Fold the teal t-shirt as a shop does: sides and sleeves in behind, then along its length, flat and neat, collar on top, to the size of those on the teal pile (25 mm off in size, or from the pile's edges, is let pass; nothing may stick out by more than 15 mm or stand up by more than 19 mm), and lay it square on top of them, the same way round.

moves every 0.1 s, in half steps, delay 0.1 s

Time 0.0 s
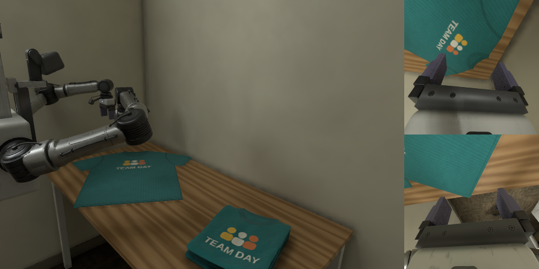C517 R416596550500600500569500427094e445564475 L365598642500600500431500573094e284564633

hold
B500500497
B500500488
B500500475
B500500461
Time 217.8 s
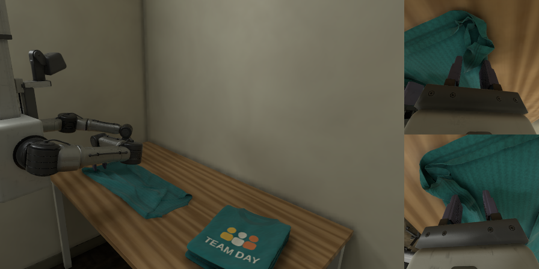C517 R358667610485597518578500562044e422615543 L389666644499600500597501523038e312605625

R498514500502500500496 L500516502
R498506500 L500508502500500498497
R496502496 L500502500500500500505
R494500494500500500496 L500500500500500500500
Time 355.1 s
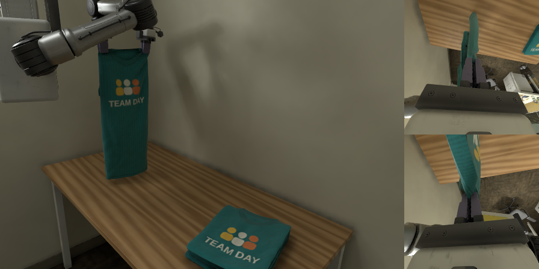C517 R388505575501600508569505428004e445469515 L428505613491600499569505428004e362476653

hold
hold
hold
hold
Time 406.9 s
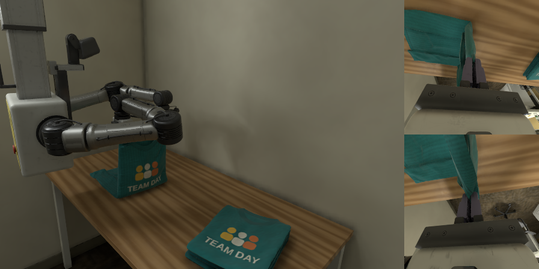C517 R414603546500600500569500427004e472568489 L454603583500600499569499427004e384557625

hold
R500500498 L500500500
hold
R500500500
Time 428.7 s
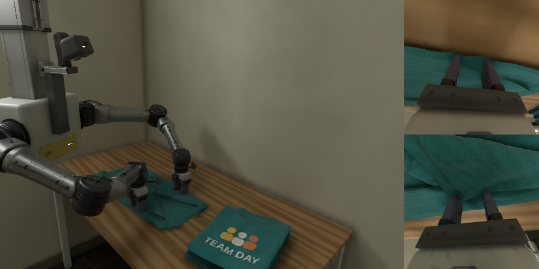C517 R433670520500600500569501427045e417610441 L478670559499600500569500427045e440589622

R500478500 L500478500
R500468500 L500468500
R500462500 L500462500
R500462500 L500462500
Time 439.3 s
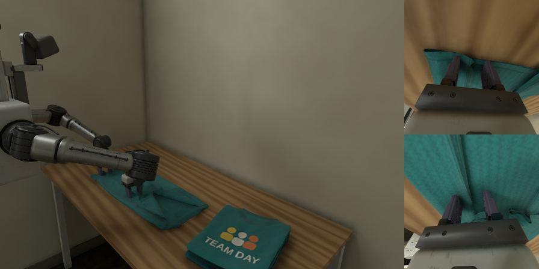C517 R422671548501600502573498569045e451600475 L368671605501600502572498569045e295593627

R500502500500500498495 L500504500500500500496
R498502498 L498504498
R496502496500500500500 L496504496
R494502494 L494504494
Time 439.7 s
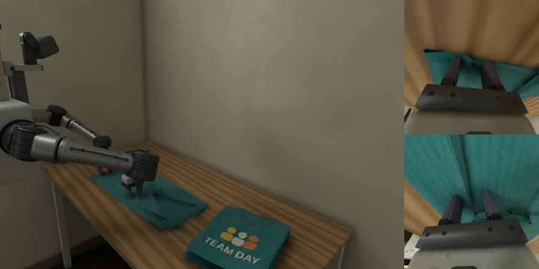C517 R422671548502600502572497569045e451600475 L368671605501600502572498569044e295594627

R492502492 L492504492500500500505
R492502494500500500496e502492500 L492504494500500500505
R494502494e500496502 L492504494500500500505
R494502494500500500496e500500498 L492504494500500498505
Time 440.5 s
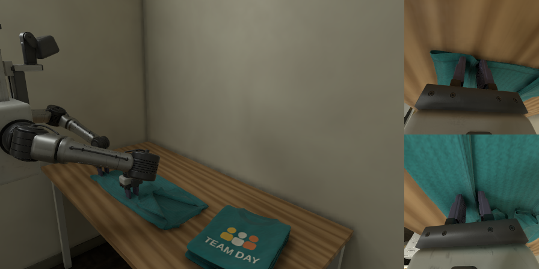C517 R420671545502600502572498569024e451599474 L365671603502600502573498569020e294594628

R494502494 L492504494500500500505
R494502494500500500496 L492504494500500500505
R494502494 L492504494500500500505
R496502496500500500496 L494504496500500500505
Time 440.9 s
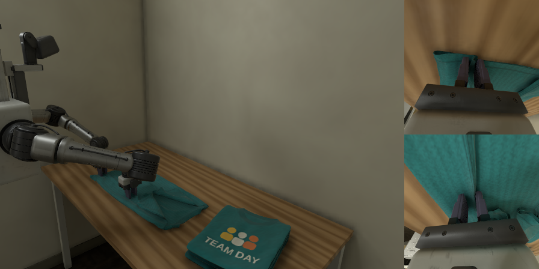C517 R419671545502600502573498569019e451600474 L365671602502600502573497569014e293594628

L496504496500500500505
R498502498500500500496 L496504498500500500505
L498504500500500500505
R500502500500500500497 L498504500500500500505
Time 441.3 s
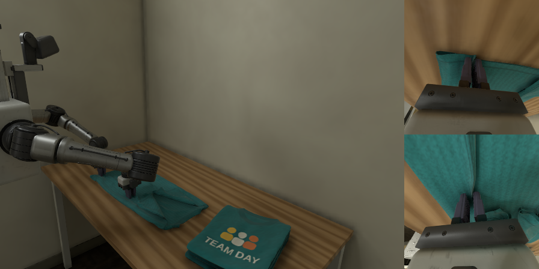C517 R418671544502600502573498569009e451600473 L364671602502600502572497569004e293594628

R500502500 L500504500500500500505
R498502500500500500497 L500504500500500500505
hold
R500504500500500500497 L498504500
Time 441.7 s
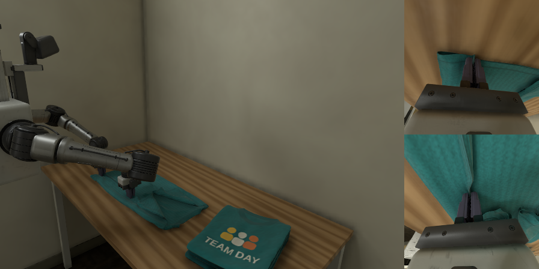C517 R418671544502600502573498569003e451600473 L364671602502600501572497569003e293594628

hold
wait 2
R500500500 L498502498
R500498498500500500505 L498500498
R498494498 L496494498500500502500
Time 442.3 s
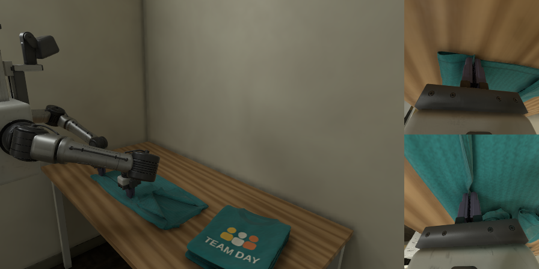C517 R418671544501600502573498569002e451600473 L364671602502600502572497569003e292594628

R496488498 L496488496
R496482496 L494482496
R496478496 L494478496
R496476496498500502500 L494474498498500502500
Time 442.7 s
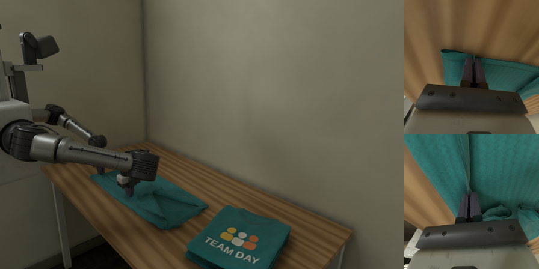C517 R418668543501600502573498569002e452598472 L363668601501600502573498569003e292592629

R496474496 L496472498
R498472498 L498472500
R500470500 L500472500498500502500
R504470502498500502500 L502472502
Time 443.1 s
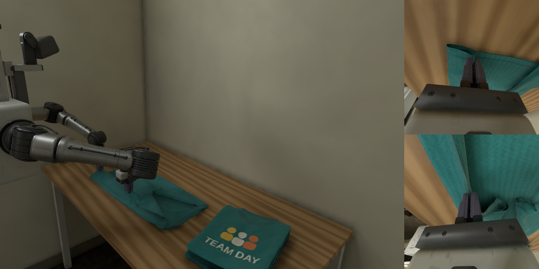C517 R417661543501600501573499569002e453596472 L362661601500600500572500569003e291589629

R506470506496500504500 L506472506498500504500
R510474509496500504500 L508472508498500504500
R511476511496500504500 L511474513496500504500
R515480513496500504500 L513480515496500504500
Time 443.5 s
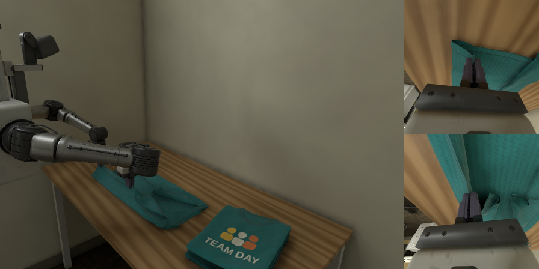C517 R419656544498600498573503569002e453593472 L364656602498600498572503569003e291586629

R515486515496500506500 L515486515496500506500
R519496515494500508500 L517496519494500506500e520496495
R521504517494500508500 L519504519492500508500e518500495
R519512517494500508500 L517512519492500508500e522506493
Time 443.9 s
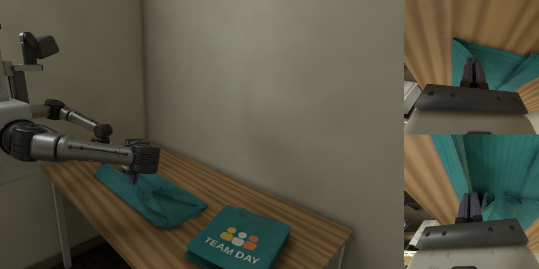C517 R423655547493600494572509568002e453592475 L367655606493600493572509569003e295585629

R517518515492500508500 L517518517494500508500
R515522513492500508500 L513522515493500510500
R513524513492500508500 L511524513493500510500
R510524509494500508500 L510524509492500508500
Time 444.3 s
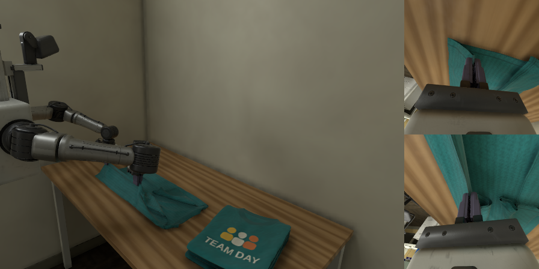C517 R426659550487598488572518568002e452594479 L371659609487598488571518568003e300588627

R506522506494500508500 L506522506494500506500
R504520504494500506500 L504520504494500506500
R504516504496500504500e497502512 L502516502
R504510502498500502500 L502510502498500504500
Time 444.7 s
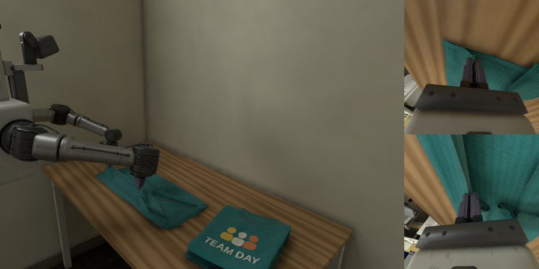C517 R427663552483597484571524567002e451596482 L372663610483597484571523567003e303592625

R502506500498500502500 L502508502
hold
hold
hold
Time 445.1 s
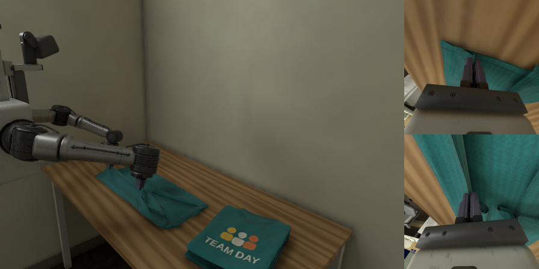C517 R427664552482597483570525567002e451596482 L372664610482597483570525567003e303592625

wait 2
R502506500 L500504500
R502510502 L500510502
R500514502 L500514502
R500512502 L502514500
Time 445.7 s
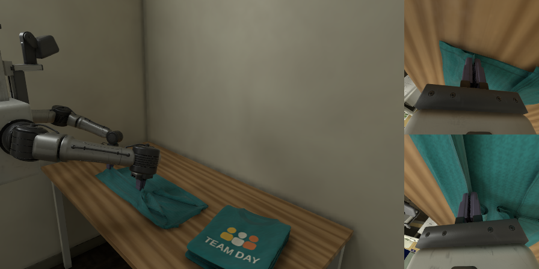C517 R428666552482597483570525566002e451597483 L372666611482597483570525567003e304593625

R502514500 L502514500
R502514500500500500513 L502512502500500500513
R502514502 L502512502
R502512502 L502512502
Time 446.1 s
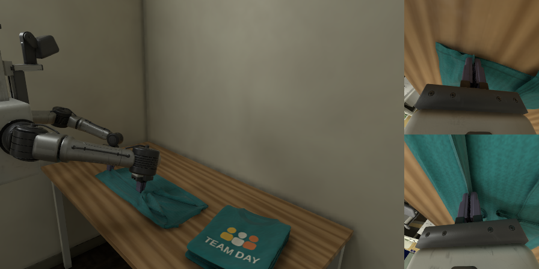C517 R428669552482597483570525566002e450599483 L372668611482597483570525567003e304595624

R504508502502500498500 L502510502500500498500
R504504504 L504504504
R504502504502500498500 L504502506502500498500
R506502506502500496500 L506502506504500498500
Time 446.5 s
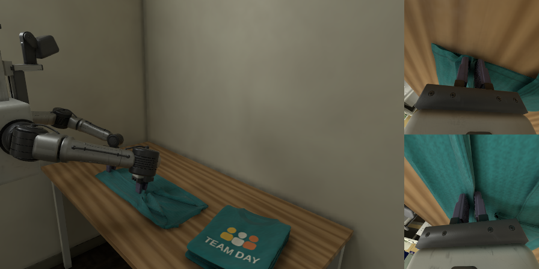C517 R429670553483597484571523567015e450599484 L373670611483597484570523567016e305596624

hold
L502500500500500498500
hold
hold
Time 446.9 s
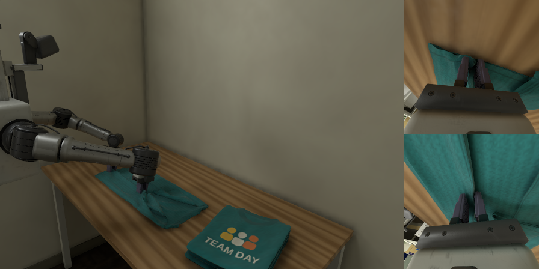C517 R429670553484598485571522567015e450599484 L374670612484598485571522567016e305596624

R502500502502500500500 L502500502502500498500
R504500502504500498500 L504500504504500496500
R508500506506500494500 L508500506506500494500
R509500510509500490500 L510500509508500492500
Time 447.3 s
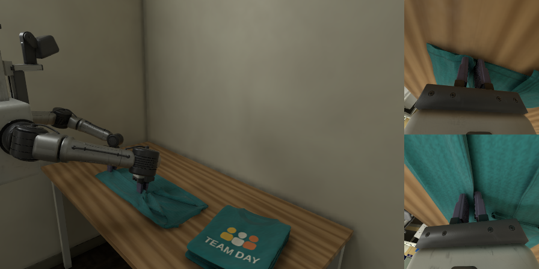C517 R430670554487598488572518568016e450599483 L375670613487598488571517568016e304596624

R511500513511500489500 L511500511509500490500
R511500511510500491500 L511500513509500490500
R511500511509500490500 L511500511510500491500
R511500511509500488500 L513500511511500489500e500492502
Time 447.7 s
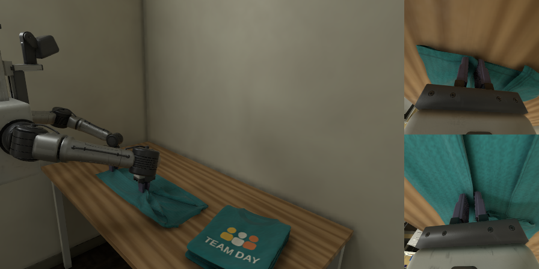C517 R433670557495600495573507568016e450599483 L377670615494600495572508569016e304595624

R511500513511500489500 L511500511511500489500e496490504
R511500511510500491500 L511500511509500490500e498494502
R510502509506500494500 L508502508506500492500
R506500504504500496500 L506500506504500494500
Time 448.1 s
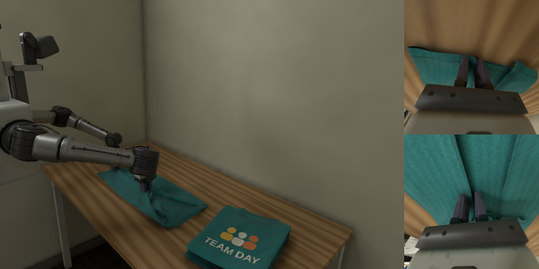C517 R435670559500600501573499569015e450598482 L379670617501600501572499569016e303594625

R504494502 L504494504
R502486502 L504484504
R504474502 L506474504
R506464500500500498530 L508468506500500500530
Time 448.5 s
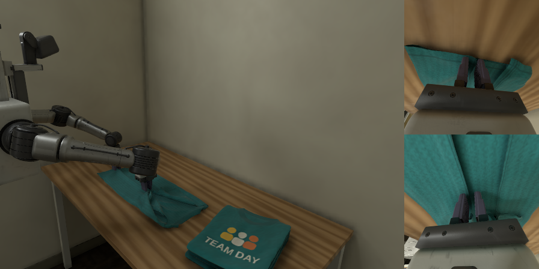C517 R435666559501600502573498569015e451597482 L380666618502600501572498569016e303592625

R506460498e506474494 L512464507
R504460494 L516466509500500502500
R505462490498500502500 L520466509
R505462488 L520470509
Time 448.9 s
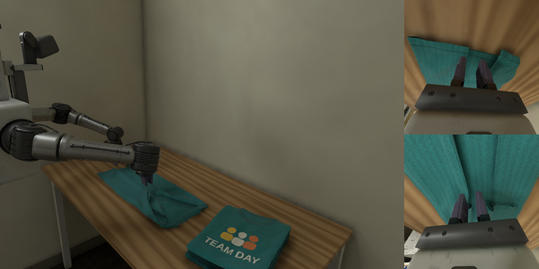C517 R436659558502600501573498569028e452593480 L383660620501600501572499569033e305589625

R505462486 L519472511
R505462484 L521472513
R505464482 L523472511498500502500
R505464482498500502500 L523472511
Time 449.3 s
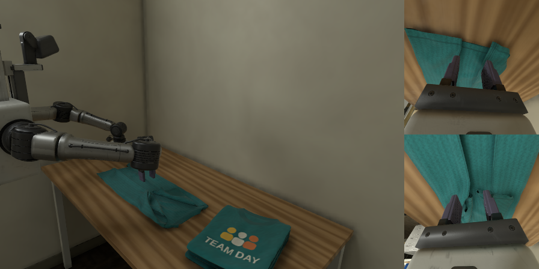C517 R437651555501600501573498569045e453589476 L387654622500600501572499569046e308586624

R505462484 L521472511
R503464484 L521472511
R503472486 L518478509
R502482492 L512486507e514486495
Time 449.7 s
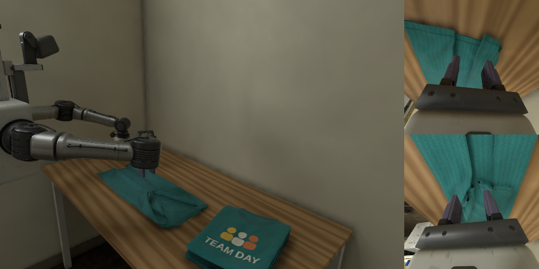C517 R438643551500600500573499569045e454586472 L392648624500600500572500569046e312584622

R500492496
L502498502
hold
R500500500
